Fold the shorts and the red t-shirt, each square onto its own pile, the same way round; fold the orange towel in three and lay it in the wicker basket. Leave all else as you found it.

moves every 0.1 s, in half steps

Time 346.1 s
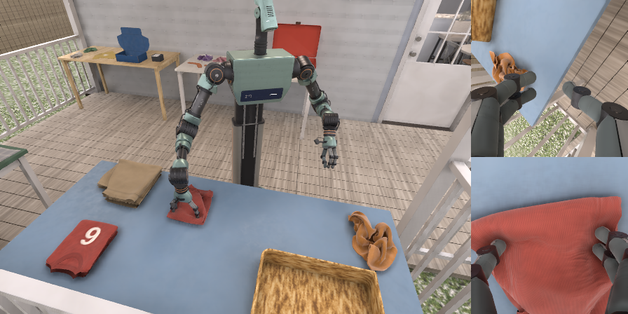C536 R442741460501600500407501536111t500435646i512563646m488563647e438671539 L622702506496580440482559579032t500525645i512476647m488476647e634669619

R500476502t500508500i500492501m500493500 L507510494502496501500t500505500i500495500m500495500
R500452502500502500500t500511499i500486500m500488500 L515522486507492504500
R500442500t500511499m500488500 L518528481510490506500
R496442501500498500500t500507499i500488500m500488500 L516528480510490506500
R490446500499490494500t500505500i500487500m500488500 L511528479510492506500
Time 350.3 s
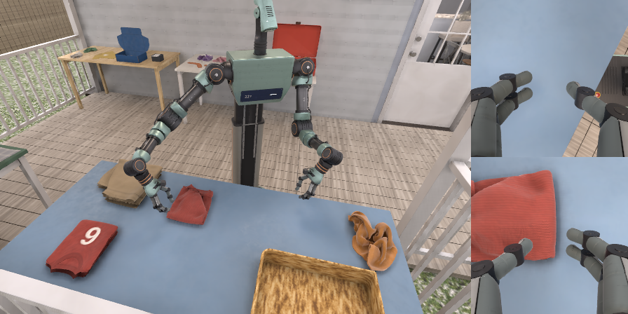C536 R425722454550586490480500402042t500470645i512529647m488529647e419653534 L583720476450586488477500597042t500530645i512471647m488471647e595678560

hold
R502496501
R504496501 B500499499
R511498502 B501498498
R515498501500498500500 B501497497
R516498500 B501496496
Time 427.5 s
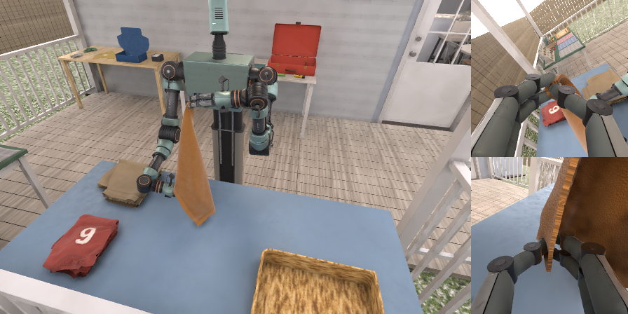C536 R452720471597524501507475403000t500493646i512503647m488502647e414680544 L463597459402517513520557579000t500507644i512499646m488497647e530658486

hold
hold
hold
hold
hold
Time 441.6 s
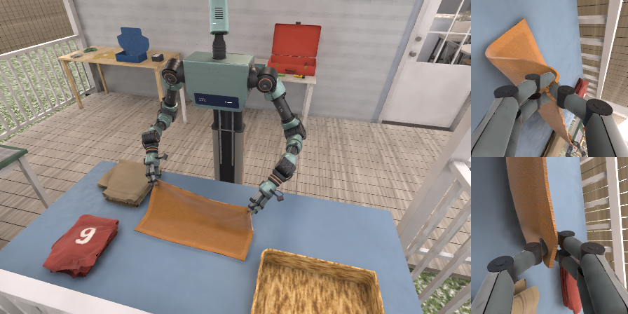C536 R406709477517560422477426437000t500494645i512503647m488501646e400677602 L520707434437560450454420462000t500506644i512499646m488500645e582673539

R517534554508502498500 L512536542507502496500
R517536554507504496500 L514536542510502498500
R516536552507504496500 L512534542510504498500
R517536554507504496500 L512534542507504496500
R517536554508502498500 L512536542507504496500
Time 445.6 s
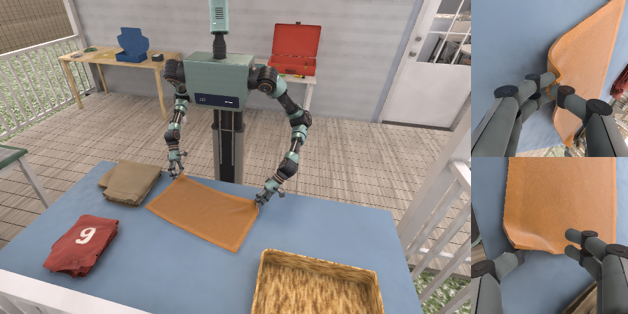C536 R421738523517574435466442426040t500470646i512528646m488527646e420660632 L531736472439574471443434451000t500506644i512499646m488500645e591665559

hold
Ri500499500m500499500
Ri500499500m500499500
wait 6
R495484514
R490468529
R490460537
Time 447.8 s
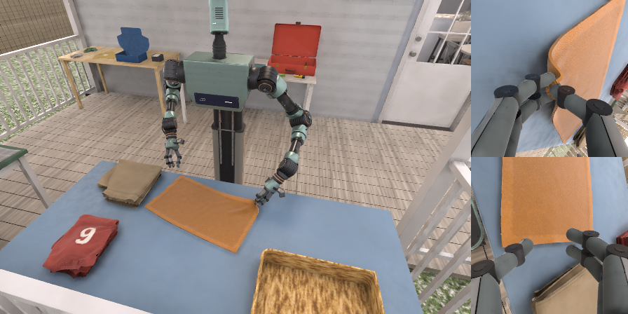C536 R418719526516571432460441429041t500471645i512529646m488529646e403647639 L531736472439574471443434451000t500506644i512499646m488500645e591665559

R500464463496508493500
R502468456498510490500
R501472451498510490500
R502478446500510490500
R503482444501510487500
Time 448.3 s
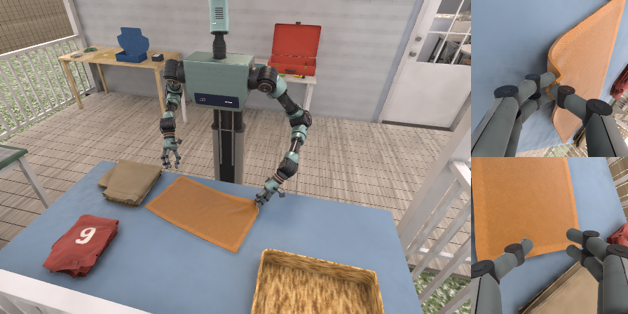C536 R418712514516569430449445434041t500471645i512529646m488529646e405655634 L531736472439574471443434451000t500506644i512499646m488500645e591665559

R504486437501510487500
R501492436503510487500
R502494432505508486500
R502496432507508486500
R501500428509508486500
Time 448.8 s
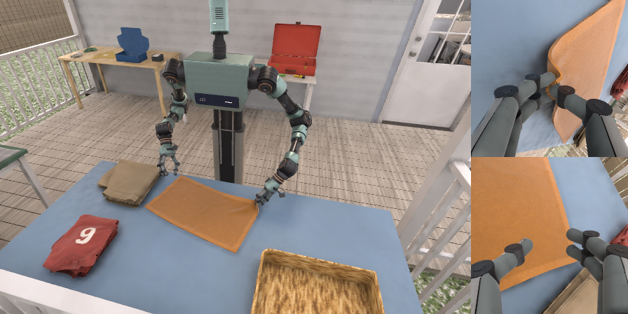C536 R419711496518570431437454437041t500470645i512529646m488529646e416672617 L531736472440574471443434451000t500506644i512499646m488500645e591665559

R501504426511506485500
R500506424511506487500
R500508422514506489500
R500510422516504490500
R500510422519504492500
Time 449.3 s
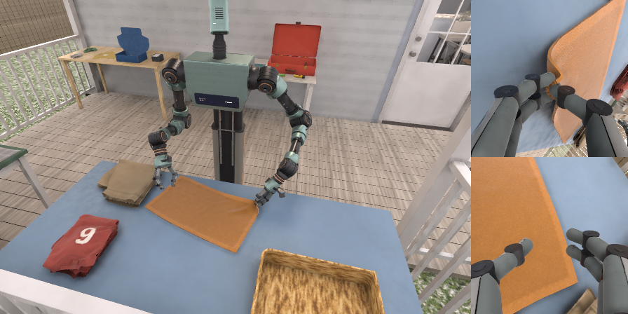C536 R420713476523576439430470435041t500470645i512529646m488529646e421684590 L531736472440574471443434451000t500506644i512499646m488500645e591665559

R498512422520504491500
R496516423521504493500
R495518425523506494500
R495518425524506498500
R495518427527506500500
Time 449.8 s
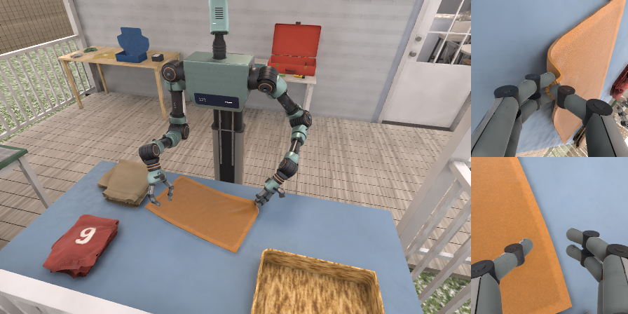C536 R419718455525586456426487434041t500470645i512529646m488529646e422685560 L531736472440574471443434451000t500506644i512499646m488500645e591665559

R492518432527506500500
R491518434527506502500
R488520441528506504500
R494512465517504502500
hold
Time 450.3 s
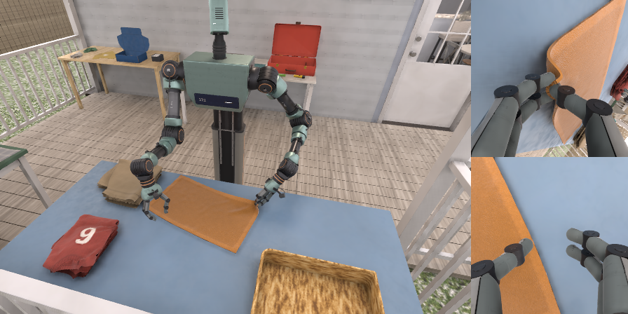C536 R418723441522594474423500436041t500470645i512529646m488529646e420676535 L531736471439574471443434451000t500506644i512499646m488500645e591665560

R499498504500500500500
hold
hold
hold
hold
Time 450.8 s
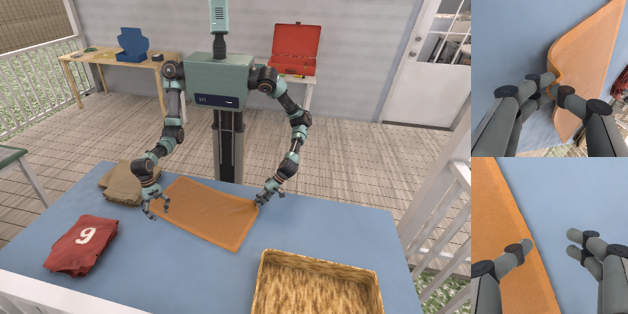C536 R418723442522594474423500436041t500470645i512529646m488529646e420676535 L531736472439574471443434451000t500506644i512499646m488500645e591665560

hold
L498498500 B500499501
R499498502 L496498501 B500499503
L496498499500502500500 B501499505
L494498499 B501498506
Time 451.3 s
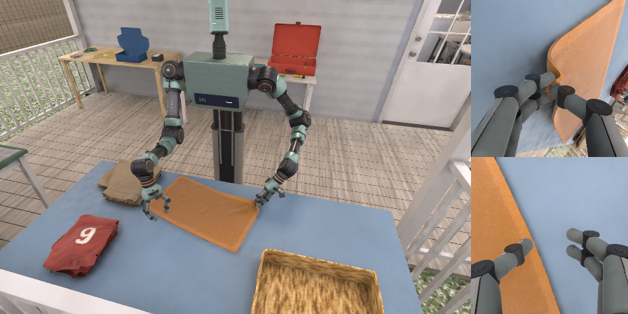C536 R418723441522594474424500435041t500470645i512529646m488529646e420676534 L531736472440574471443434451000t500506644i512499646m488500645e590666560

L493498497500504500500 B501497506
L493498497 B501497508
L491496496500504500500 B501497509
L491498496502504500500 B501497510
L491498496502506500500 B501496511
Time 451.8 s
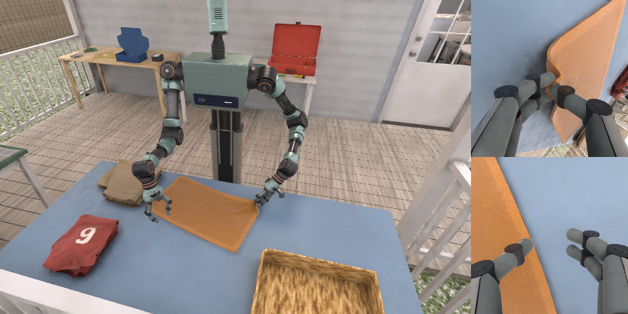C536 R421723439523594475426500433041t500470645i512529646m488529646e420676532 L531736472440574471443434450000t500506644i512499646m488500645e587668561

L490498494500506500500 B501496513
L488498495500506500500 B501495514
L488498493500506500500 B502495514
L488498493500506500500 B502495515
L486498491500506500500 B502495517
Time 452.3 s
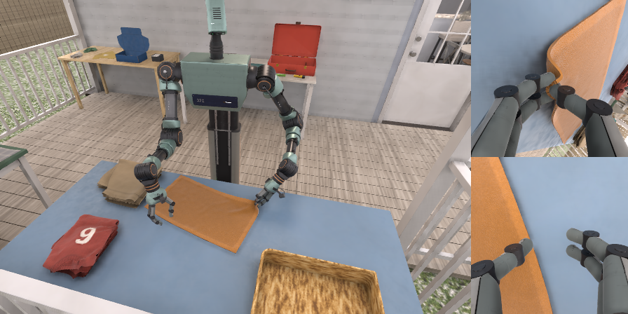C536 R426723435525594476430500429041t500470645i512529646m488529646e420676529 L531736472439574471443434451000t500506644i512499646m488500645e582671564

L486498491500506500500 B502494518
L486498493500508500500 B502494518
L486496491500508500500 B502494519
L483496490500508500500 B502493520
L483498490500508498500 B502493521
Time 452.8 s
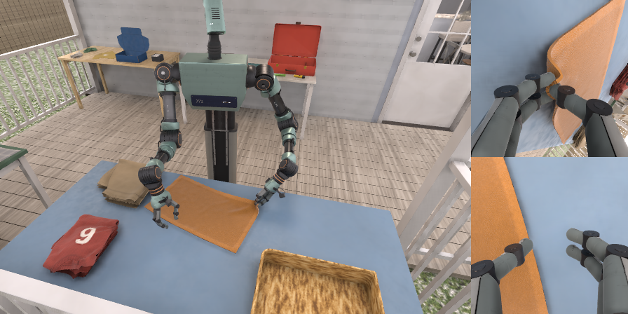C536 R432723431526594478435500424041t500470645i512529646m488529646e420676524 L531736472439574471443434451000t500506644i512499646m488500645e575674566

L481498490500510498500 B502493522
L481498488500510500500 B503493522
L483498488500510500500 B503492523
L482498486500508500500 B503492523
L481498488502508500500 B502492524
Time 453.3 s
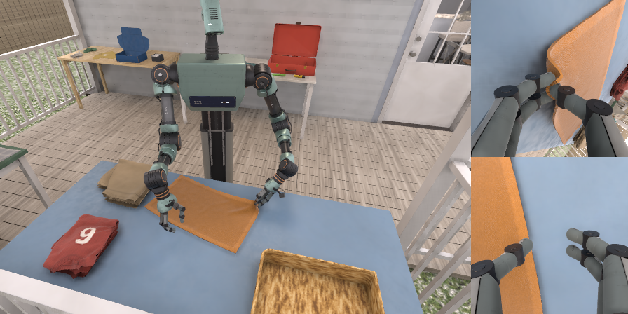C536 R441723426528594480441500419041t500470645i512529646m488529646e420676518 L531736471440574471443434451000t500506644i512499646m488500645e566678567

L479498489500510500500 B503492525
L481498488500510500500 B503492525
L481498488500510500500 B503491525
L480498484500510500500 B502491525
L478498487500512500500 B503491526
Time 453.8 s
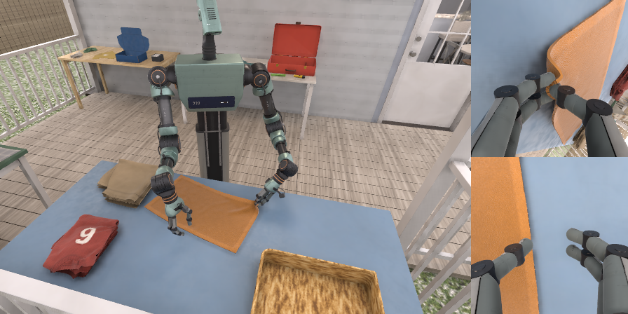C536 R450723423530594483449500414041t500470645i512529646m488529646e421676512 L531736472439574471443434451000t500506644i512499646m488500645e557681567

L478496487502512500500 B503492526
L478498487502510500500 B503491526
L480498486500510500500 B503491525
L480498486500510500500 B503491526
L481498488500510500500 B503492526
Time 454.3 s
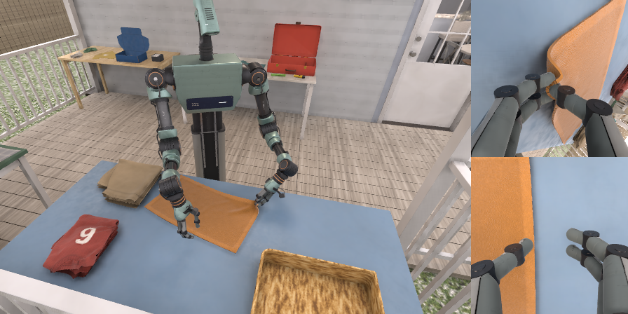C536 R460723419531594485458500409041t500470645i512529646m488529646e423676506 L531736472439574471443434450000t500506644i512499646m488500645e549683566

L478498487500510500500 B503492526
L481498488500510500500 B503492526
L480498486500510500500 B503491525
L480498486500512498500 B503491525
L478498487500510498500 B503492524
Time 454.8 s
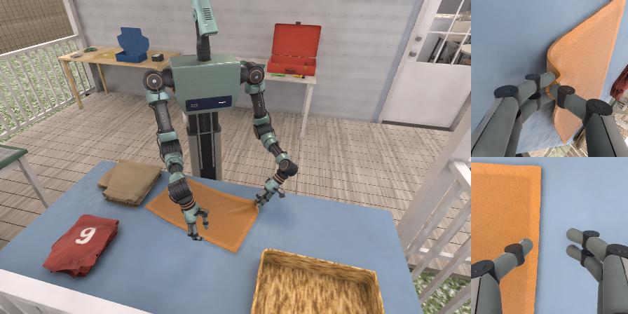C536 R470723417532594488466500406041t500470645i512529646m488529646e425676500 L531736471440574471443434451000t500506644i512499646m488500645e541684564

L478496487500510500500 B502492524
L483498488502510500500 B502492524
L483498488500510500500 B503492524
L481498490500508500500 B503493522
L483498490500508500500 B502493521
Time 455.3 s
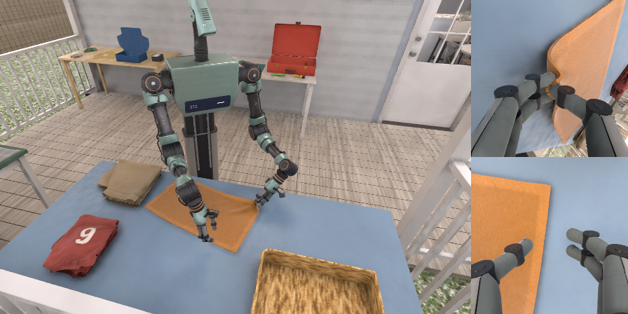C536 R479723416533594491474500403041t500470645i512529646m488529646e428676494 L531736472440574471443434451000t500506644i512499646m488500645e535684562

L483498490500508500500 B502493521
L483498490500508500500 B503493521
L483498490500508500500 B502493519
L485498489502508500500 B502494518
L486498491502508500500 B502494518
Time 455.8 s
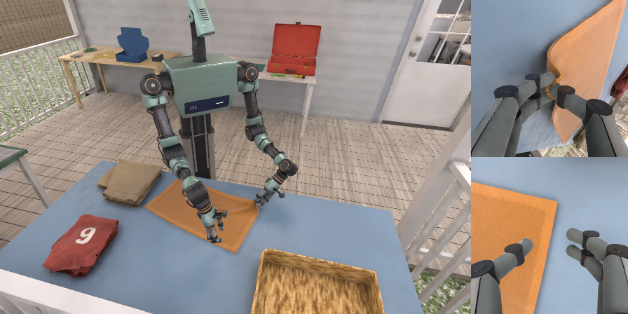C536 R488723416534594494481500402041t500470645i512529646m488529646e430676490 L531736472440574471443434450000t500506644i512499646m488500645e530683559

L488496493500506500500 B502495517
L488498495500506500500 B501495515
L488498493500506500500 B502495514
L488498493500506500500 B502495514
L490498492500506500500 B501496513
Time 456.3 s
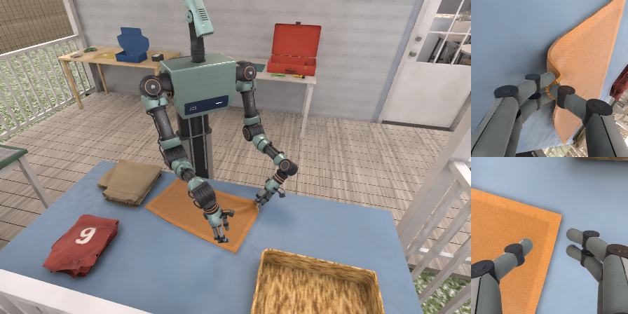C536 R494723416534594496487500401041t500470645i512529646m488529646e433676487 L531736472440574471443434451000t500506644i512499646m488500645e527683557

L490498494 B501496512
L491498498500504500500 B501496510
L491498498500504500500 B501497509
L493498496 B501498508
L495498497500502500500 B501498507
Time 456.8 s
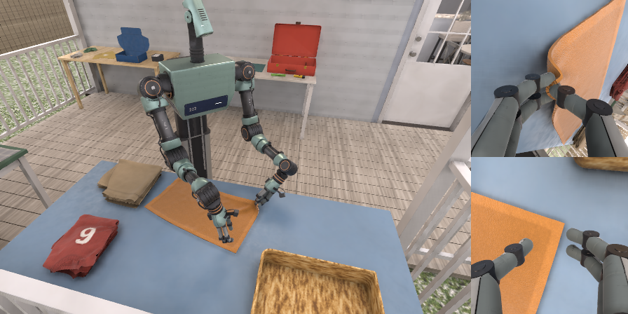C536 R497723416534594497490500400041t500470645i512529646m488529646e434676485 L531736472440574471443434450000t500506644i512499646m488500645e525682556

L498498499500502500500 B501498506
L496498499 B500498504
L496498501500502500500 B500499503
L496498501
hold
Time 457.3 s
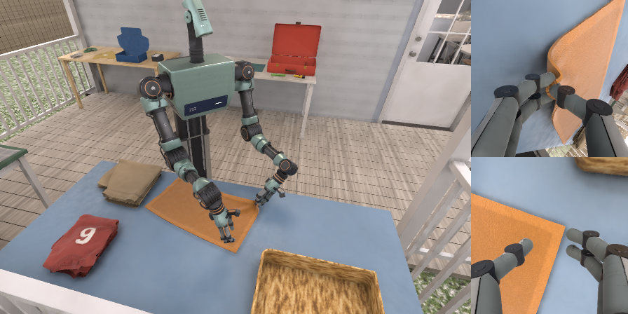C536 R499723416534594497491500400041t500470645i512529646m488529646e435676484 L531736472439574470443434451000t500506644i512499646m488500645e524682556

hold
hold
R498502500t500501500
R501518498500506502500t500502500i500499500m500499500
R503538495500514502500t500508498i500494499m500494499
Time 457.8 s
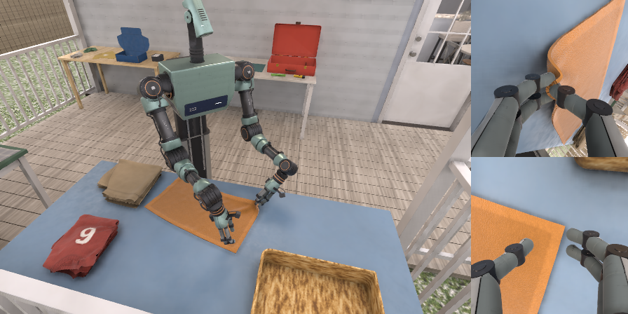C536 R499726415533594496488500401040t500472645i512528646m488528646e435676484 L531736472439574470443434451000t500506644i512499646m488500645e524682556

R504548493500516502500t500503500i500498500m500498500
R504550493499516504500t500508498i500494499m500494499
R506548490499516504500t500497501i500501501m500501501
R504548493500516502500
R503536495
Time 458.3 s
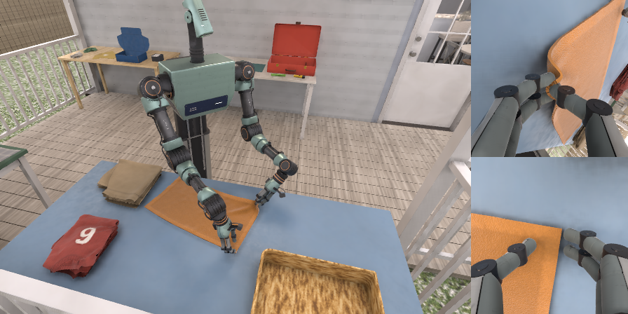C536 R501739413530595492474500403035t500474645i512526647m488526647e437675483 L531736472439574470443434451000t500506644i512499646m488500645e524682556

R500524500498504500500i500501500m500501500
R499514502
R499510502500500500500
R499506502
hold
Rm500501501
hold
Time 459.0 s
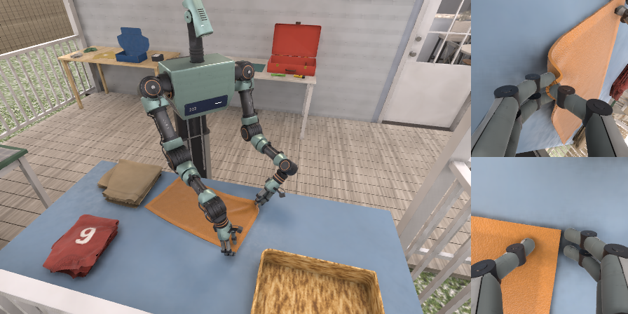C536 R501742412530595491474499404036t500473646i512526647m488525646e438674482 L531736472439574470443434451000t500506644i512499646m488500645e524682556

Rm500502501
hold
Rt500504500i500496500m500498501
Rt500505500i500495500m500497501
Rt500505500i500495500
Rt500505500i500495500m500496501
Rt500505500i500495500m500496500
Rt500505500i500495500m500495500
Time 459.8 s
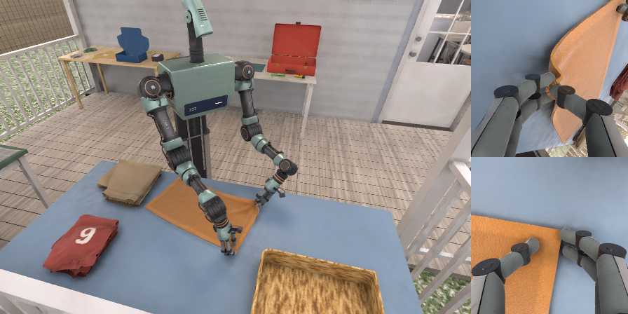C536 R501742412530595491474499404026t500479646i512520647m488524646e438674482 L531736472439574470443434451000t500506644i512499646m488500645e524682556

Rt500505500i500495500
Rt500505500i500495500
Rt500505500i500495500m500495500
Rt500506500i500495500
Rt500506500i500495500
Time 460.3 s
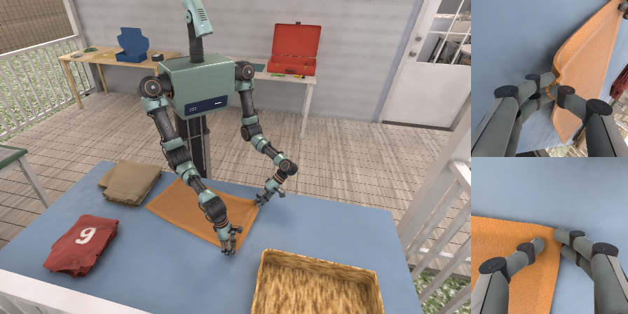C536 R501742412530595491474499403015t500485646i512513647m488522646e438674482 L531736472439574470443434451000t500506644i512499646m488500645e524682556

Rt500506500i500495500m500495500
Rt500506499i500495500m500501500
Rt500506499i500495500m500501500
Rt500506500i500494500
Rt500505500i500494500
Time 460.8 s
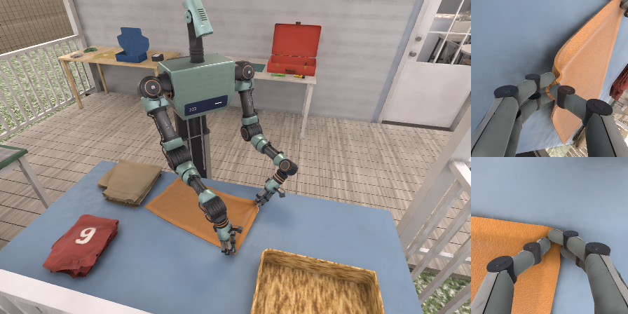C536 R501742412530595491474499403004t500493646i512506647m488522646e438674482 L531736472439574470444434451000t500506644i512499646m488500645e524682556

Rt500505500i500494500m500501501
Rt500508496i500494497m500495499
Rt500521488i500484491m500484495
Rt500531479i500476485m500474491
Rt500530478i500475484m500475490
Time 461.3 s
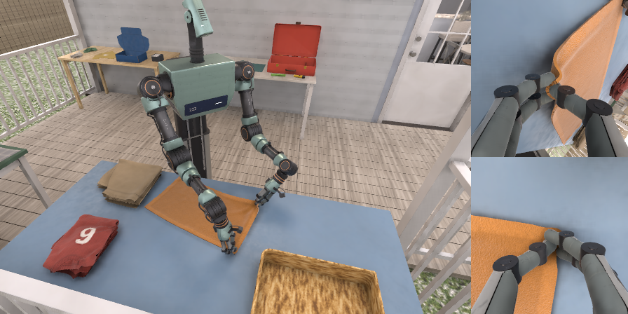C536 R501743413530595492474500403000t500503642i512501646m488511643e438674482 L531736472439574470444434451000t500506644i512499646m488500645e524682556

Rt500522483i500477486m500485494
Rt500514490i500484491m500493497
Rt500508496i500492497m500497500
Rt500509495i500491496m500496499
hold
Rt500507497i500492497m500497500
hold
Rt500508495i500492496
R499498502t500512491i500488493m500492497
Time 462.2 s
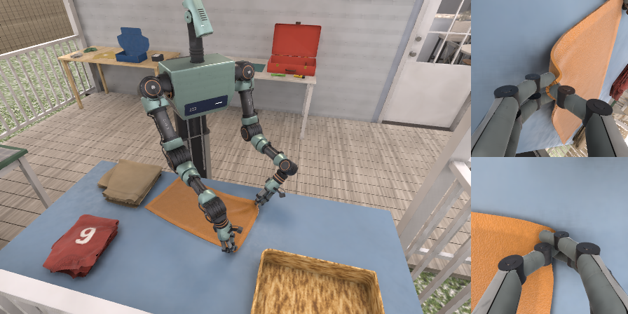C536 R501743413530595492474500403000t500506642i512496645m488510643e438674482 L531736472439574470443434451000t500506644i512499646m488500645e524682556

R499488502t500515489i500486491m500490496
R499476502t500517488i500484491m500488495
R500466502t500512492i500489493m500492497
R500468502t500510493i500490494m500494498
R499478502t500513491i500487493m500491497
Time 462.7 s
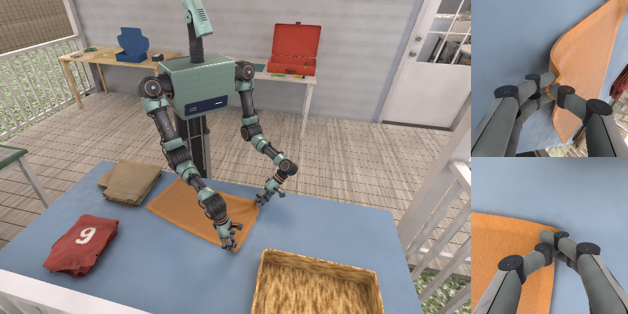C536 R501737413530595492474500403000t500507641i512496644m488509643e437675483 L531736472439574470443434451000t500506644i512499646m488500645e524682556

Rt500516488i500485491m500489495
R498498500t500519486i500482489m500486493
Rt500521483i500480487m500484492
Rt500500498i500499498m500499500
Rt500498499i500500499m500502501
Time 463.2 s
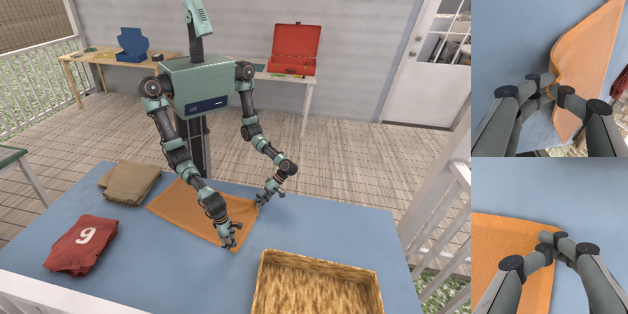C536 R501737413530595492474500403000t500508641i512495644m488508643e437675483 L531736472439574470443434451000t500506644i512499646m488500645e524682556

Rt500496500i500503501m500504502
R499496504t500504496i500497498m500497499
Rt500499500i500502501m500502501
Rt500492502i500507503m500507502
Rt500492503i500508504m500508503
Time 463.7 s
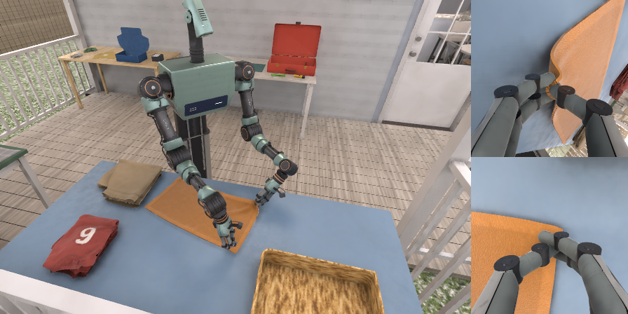C536 R501736413530595492474500403000t500505640i512495643m488510644e437675483 L531736472439574470443434451000t500506644i512499646m488500645e524682556

Rt500492503
R500498502499500504500t500490503i500512505m500505501
R501498504500502508500t500479504i500522506m500508500
R503498503501506512500t500468504i500529506m500513500
R501498506501506514500i500535507m500513500
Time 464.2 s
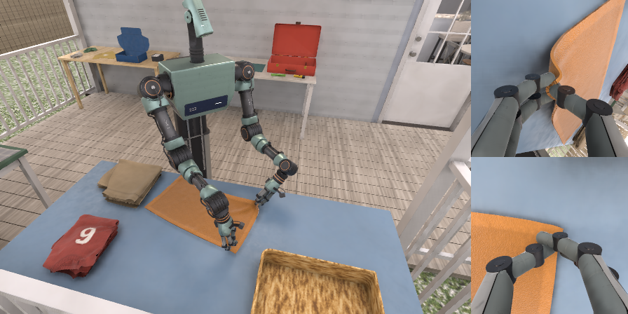C536 R501736413525596491472499404000t500496640i512496642m488522646e440674483 L531736472439574470443434451000t500506644i512499646m488500645e524682556

R503496505500506516500t500470504i500533507
R503498505500504516500t500487500i500519501m500504500
R501498504501504512500t500494501
Ri500505499
Rt500500501i500501499
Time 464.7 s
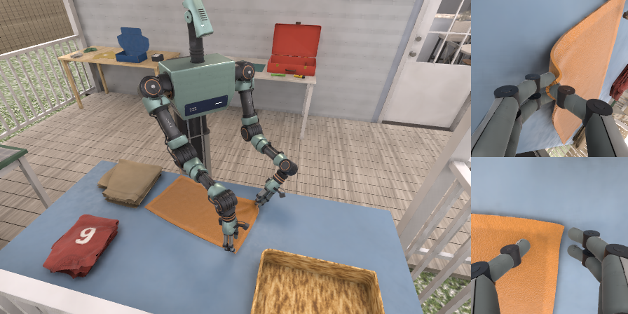C536 R502736414514599491469496405047t500467644i512531648m488531646e445671482 L531736472439574470444434451000t500506644i512499646m488500645e524682556

hold
Rt500501500
R499498502
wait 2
R499510502494500501500t500501500
R498522500492500502500t500501501i500499499
R499526502
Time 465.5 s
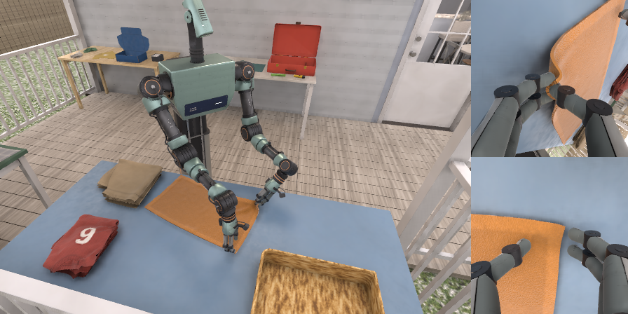C536 R501739414513599489469493405045t500468645i512531647m488531646e445671483 L531736472439574470443434451000t500506644i512499646m488500645e524682556

R498518500498500500500
R498512500
R498508500
R498504500
hold
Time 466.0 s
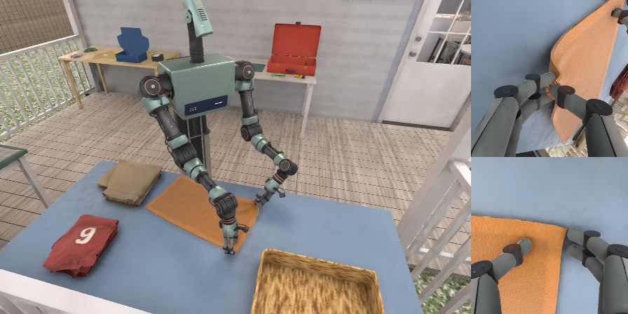C536 R501742414513598488469492405045t500469645i512530646m488531646e445671483 L531736472439574470443434451000t500506644i512499646m488500645e524682556

hold
R498506499506500501500
R497506497511500502500
R497506497509500502500
hold
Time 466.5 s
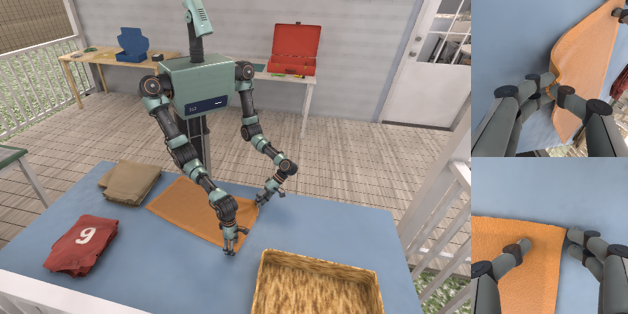C536 R501742414512599494469498405045t500468645i512530646m488531646e446669478 L531736472439574470443434451000t500506644i512499646m488500645e524682556

hold
hold
Rt500505500i500495500m500495500
hold
hold
Rt500505500i500495500m500495500
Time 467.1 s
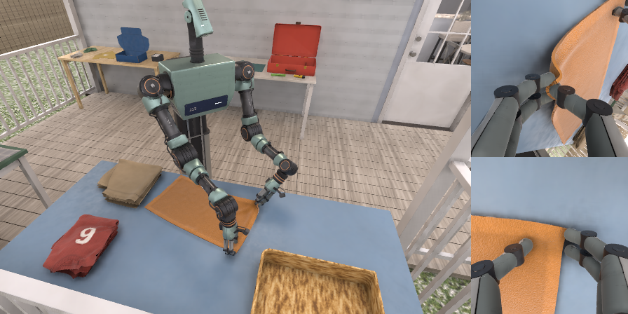C536 R502742414512599494469498405038t500471645i512526646m488526646e446668478 L531736472439574470444434451000t500506644i512499646m488500645e524682556

Ri500495500m500496500
Rt500505500m500496500
Rt500505500i500495500m500496500
Ri500495500m500496500
Rt500505500m500496500
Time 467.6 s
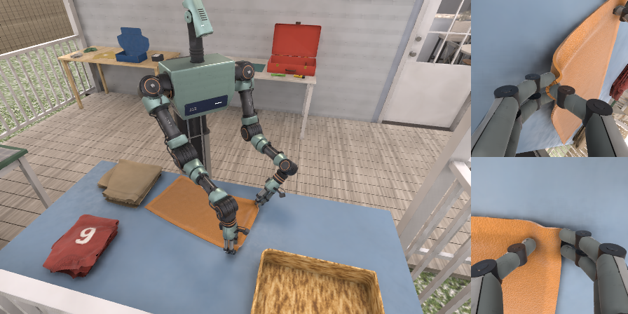C536 R502742414512599494469498405029t500474645i512519646m488521646e446668478 L531736472439574470444434451000t500506644i512499646m488500645e524682556

Rt500505500i500495500m500496500
Rt500499500i500495500m500496500
Rt500499500i500495500m500496500
Ri500495500m500496500
Ri500495500m500496500
